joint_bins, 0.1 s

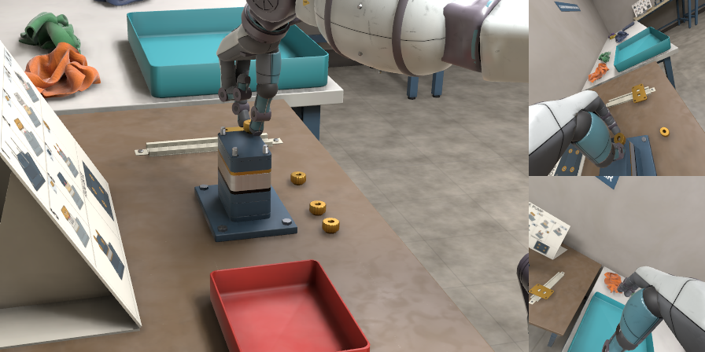R joints 29 106 -4 127 85 -58 42, 545 -429 445, 0 0 -100, 100 0 0, 119, tips 21 -14 152, 30 130 154, 6 130 155. L joints 73 46 -66 100 78 -58 -18, 693 116 134, -1 1 -100, -45 89 1, 7, tips 20 -38 153, 24 -77 154, 9 -54 83. Torso joints 524. Camera 837 1342 585, -12 -91 -40, -99 13 1

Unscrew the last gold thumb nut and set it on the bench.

128 128 128 128 128 128 128 255 128 128 128 128 128 128 128 128 128 125 128 129 135 103 125 167 0 128 128 128 128 128 128 128 128 128 128
